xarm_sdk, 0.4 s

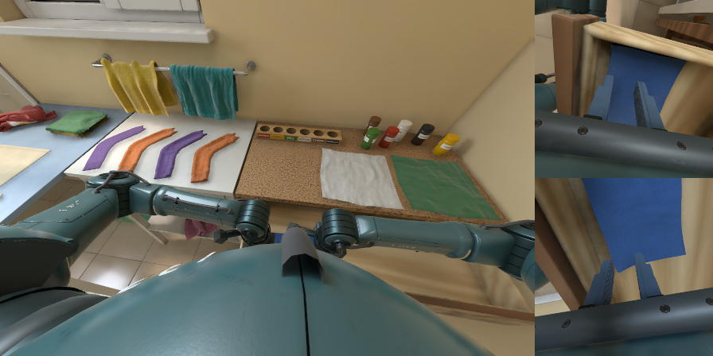R 278 -110 731, 1 -1 -100, 100 -1 1, 28. L 273 60 733, 0 -1 -100, 100 0 0, 28. Base. Camera 106 11 1271, 64 9 -76, 14 -99 0
right.set_servo_cartesian([277.7, -109.9, 731.0, 179.5, 0.8, 89.5])
right.set_gripper_position(215)
left.set_servo_cartesian([272.8, 59.8, 732.7, 179.9, 0.7, 90.0])
left.set_gripper_position(215)
base.move(0.0, 0.0, 0.0)

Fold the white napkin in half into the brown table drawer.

right.set_servo_cartesian([299.0, -110.6, 778.2, 179.6, 0.8, 89.5])
right.set_gripper_position(284)
left.set_servo_cartesian([294.5, 60.2, 779.3, 179.9, 0.4, 90.0])
left.set_gripper_position(280)
base.move(0.2, -0.2, 0.0)
